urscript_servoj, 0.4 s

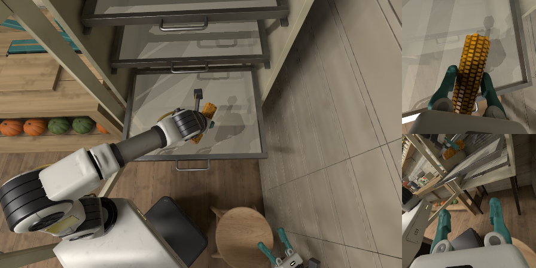R joints 55 44 14 103 -124 -92 -129, 417 -276 869, 27 95 -14, 91 -30 -29, 72. L joints -28 10 -18 102 -17 43 -139, 529 128 971, 47 16 -87, 34 -94 0, 41. Torso joints 514. Camera 334 -84 1583, 24 28 -93, 70 -71 -4
servoj([0.9565, 0.7714, 0.2496, 1.7942, -2.1598, -1.5994, -2.2538]) # right
rq_move(0) # right
servoj([-0.4926, 0.1827, -0.3080, 1.7763, -0.2989, 0.7555, -2.4228]) # left
rq_move(109) # left
set_torso([0.514])

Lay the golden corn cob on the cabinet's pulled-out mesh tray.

servoj([-0.4790, 0.1867, -0.3152, 1.7674, -0.2990, 0.7636, -2.4306]) # left
rq_move(144) # left
